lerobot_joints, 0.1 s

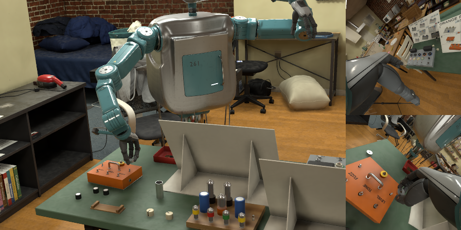R joints 58 53 -65 48 101 -101 -139, 395 -464 98, 0 -1 -100, -64 77 0, 16, tips 15 30 124, 25 62 126, 6 61 124. L joints 82 58 -29 119 76 -115 45, 415 315 492, 0 0 -100, -100 0 0, 96, tips 15 12 123, 21 -106 124, 4 -106 125. Torso joints 388. Base. Camera 1996 -953 807, -88 37 -31, 41 91 -6
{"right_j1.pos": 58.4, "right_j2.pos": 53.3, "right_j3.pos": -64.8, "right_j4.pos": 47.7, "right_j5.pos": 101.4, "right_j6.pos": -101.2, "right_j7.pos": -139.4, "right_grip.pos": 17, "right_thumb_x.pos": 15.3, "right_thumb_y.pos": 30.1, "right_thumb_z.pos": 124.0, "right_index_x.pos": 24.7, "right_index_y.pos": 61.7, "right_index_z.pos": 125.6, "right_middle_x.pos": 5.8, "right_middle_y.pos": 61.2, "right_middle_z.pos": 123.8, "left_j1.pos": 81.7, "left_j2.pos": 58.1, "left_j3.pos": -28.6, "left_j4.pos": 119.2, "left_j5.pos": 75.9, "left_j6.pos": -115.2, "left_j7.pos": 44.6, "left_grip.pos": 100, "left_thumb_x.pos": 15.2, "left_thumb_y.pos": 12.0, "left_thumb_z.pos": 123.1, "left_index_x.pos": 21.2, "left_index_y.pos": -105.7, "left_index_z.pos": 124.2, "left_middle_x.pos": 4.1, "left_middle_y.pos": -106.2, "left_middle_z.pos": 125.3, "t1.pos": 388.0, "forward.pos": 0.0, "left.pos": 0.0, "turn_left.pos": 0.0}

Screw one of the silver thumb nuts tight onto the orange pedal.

{"right_j1.pos": 57.7, "right_j2.pos": 53.1, "right_j3.pos": -64.8, "right_j4.pos": 46.9, "right_j5.pos": 101.3, "right_j6.pos": -100.7, "right_j7.pos": -140.4, "right_grip.pos": 1, "right_thumb_x.pos": 17.0, "right_thumb_y.pos": 44.2, "right_thumb_z.pos": 120.3, "right_index_x.pos": 22.3, "right_index_y.pos": 52.3, "right_index_z.pos": 122.7, "right_middle_x.pos": 5.7, "right_middle_y.pos": 57.0, "right_middle_z.pos": 121.9, "left_j1.pos": 81.8, "left_j2.pos": 58.1, "left_j3.pos": -28.6, "left_j4.pos": 119.2, "left_j5.pos": 75.9, "left_j6.pos": -115.3, "left_j7.pos": 44.6, "left_grip.pos": 100, "left_thumb_x.pos": 15.2, "left_thumb_y.pos": 12.0, "left_thumb_z.pos": 123.1, "left_index_x.pos": 21.2, "left_index_y.pos": -105.7, "left_index_z.pos": 124.2, "left_middle_x.pos": 4.1, "left_middle_y.pos": -106.2, "left_middle_z.pos": 125.3, "t1.pos": 388.0, "forward.pos": 0.1, "left.pos": 0.0, "turn_left.pos": 0.0}
